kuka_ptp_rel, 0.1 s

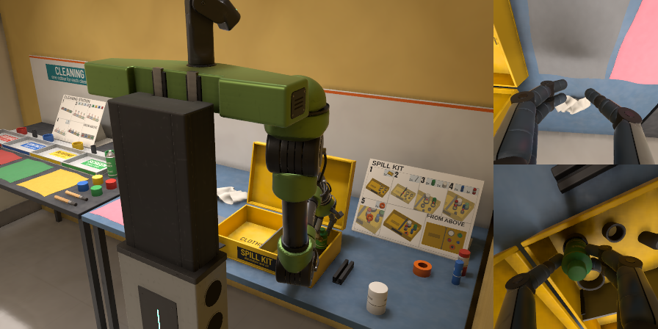R joints -18 6 108 -22 -80 -147, 536 -118 904, 0 0 -100, -95 31 0, 32, tips 0 -25 144, 12 22 146, -12 26 146. L joints 23 14 123 -34 -107 -128, 480 444 1042, 18 0 -98, 0 100 0, 26, tips 0 22 146, 12 -21 147, -12 -21 147. Torso joints 653. Base. Camera -759 -637 1736, 78 51 -38, 54 -84 -1

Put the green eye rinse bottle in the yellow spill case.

R: PTP_REL {A1 -0.01, A2 -0.04, A3 -0.07, A4 -0.01, A5 0.10, A6 0.05}
R: GRIP(17.5)
L: GRIP(26.6)
